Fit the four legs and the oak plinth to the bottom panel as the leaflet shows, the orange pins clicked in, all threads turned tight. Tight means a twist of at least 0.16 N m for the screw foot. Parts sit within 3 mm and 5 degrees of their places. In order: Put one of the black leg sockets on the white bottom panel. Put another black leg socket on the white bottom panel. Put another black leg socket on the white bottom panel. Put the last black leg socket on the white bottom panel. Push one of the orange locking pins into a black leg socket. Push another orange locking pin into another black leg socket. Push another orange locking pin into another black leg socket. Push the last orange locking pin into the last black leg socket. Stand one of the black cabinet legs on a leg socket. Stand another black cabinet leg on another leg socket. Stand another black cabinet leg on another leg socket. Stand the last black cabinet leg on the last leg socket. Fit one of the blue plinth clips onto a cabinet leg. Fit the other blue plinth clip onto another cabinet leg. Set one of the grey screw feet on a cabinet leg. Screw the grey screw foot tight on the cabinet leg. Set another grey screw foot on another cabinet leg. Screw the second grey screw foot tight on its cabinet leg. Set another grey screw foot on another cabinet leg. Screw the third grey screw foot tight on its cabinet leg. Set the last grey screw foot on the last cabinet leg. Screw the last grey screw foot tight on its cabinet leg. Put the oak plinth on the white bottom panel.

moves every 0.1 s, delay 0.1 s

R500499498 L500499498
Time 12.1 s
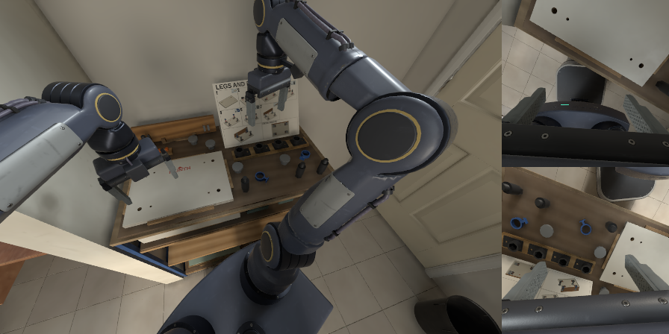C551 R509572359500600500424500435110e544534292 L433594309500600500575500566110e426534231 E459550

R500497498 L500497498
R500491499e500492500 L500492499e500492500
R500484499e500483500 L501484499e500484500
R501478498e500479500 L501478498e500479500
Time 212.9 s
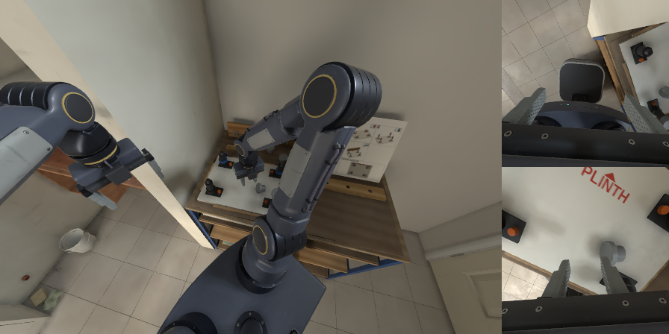C552 R495654348501600500593499536042e532536311 L426593303500600500569500573110e426533225 E454552

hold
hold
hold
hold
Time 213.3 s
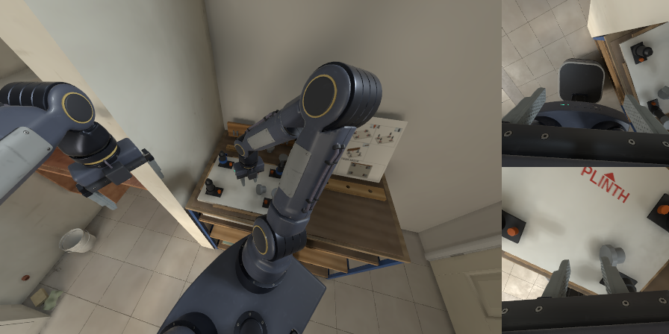C552 R495654348501600500593499536042e532536311 L426593303500600500569500573110e426533225 E454552

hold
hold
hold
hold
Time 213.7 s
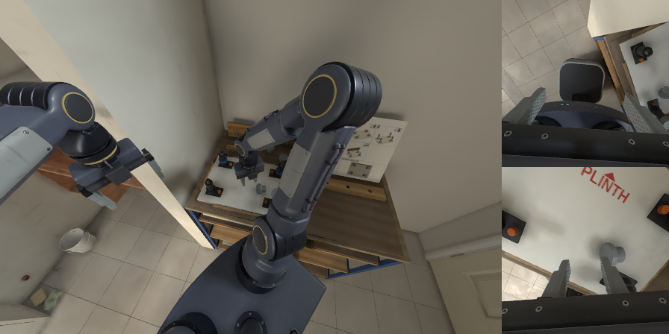C552 R495654348501600500593499536042e532536311 L426593303500600500569500573110e426533225 E454552

hold
R502500500505509497521
R504501501510519494500
R505502501513525493500
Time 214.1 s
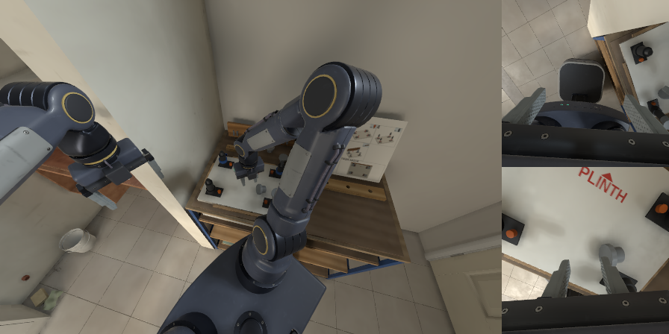C552 R496654348504600505596494526042e531536311 L426593303500600500569500573110e426533225 E454552

R506502501515528492500
R507502501516530491500
R508501501517533491500
R509501500518535491500
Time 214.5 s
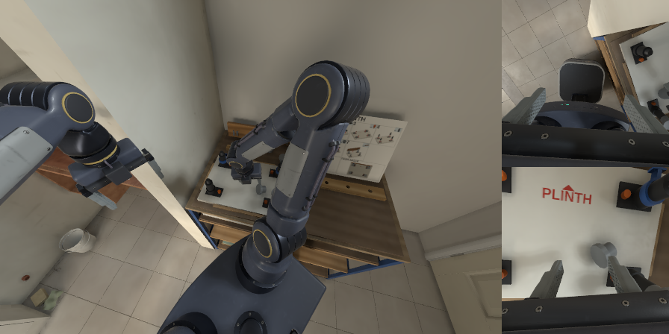C552 R498655349520596520598482488063e528536314 L426593303500600500569500573110e426533225 E454552

R510501499519538489500
R510502499521541488500
R510502498523543487500
R511501496523544487500
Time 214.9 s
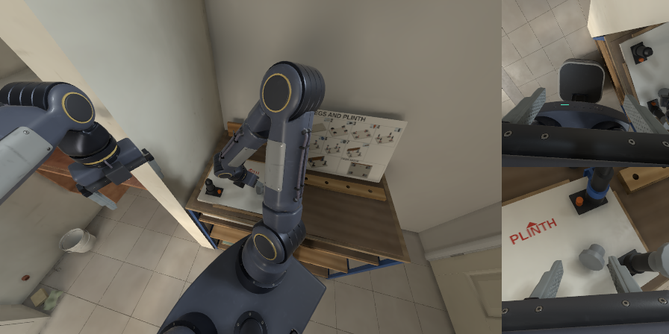C552 R502656349549583527571480433063e513540324 L426593303500600500569500573110e426533225 E454552

R509500495520539489500
R507500495515529492500
R504500497509517495500
R502500498504508497500
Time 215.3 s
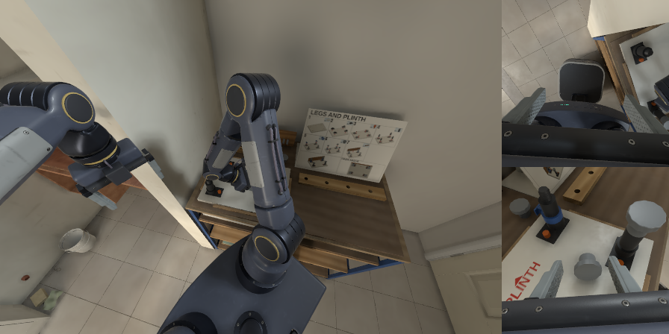C552 R506656348573566514521497402063e497547331 L426593303500600500569500573110e426533224 E454552

hold
hold
hold
R502507499500496501500
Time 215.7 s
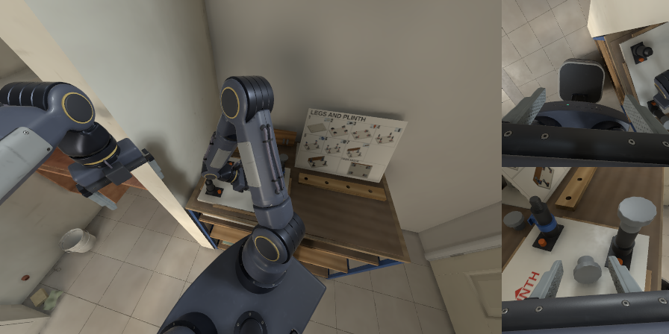C552 R507657348576564511514500401063e495549332 L426593303500600500569500573110e426533224 E454552

R504514500500494501500
R505517500500494500500
R504516499500495500500
R503514499
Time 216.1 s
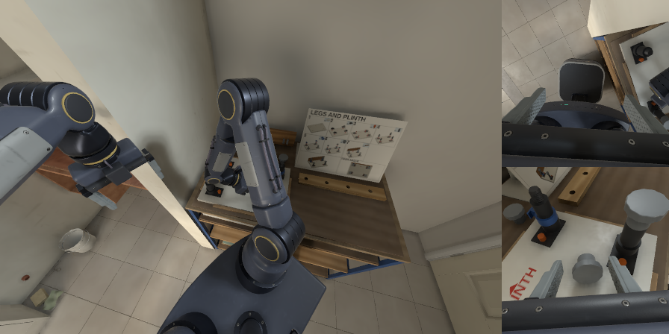C552 R508663348575564517522500402063e491552335 L426593303500600500569500573110e426533224 E454552

R503513499
R503513499
R502511500
R501506499
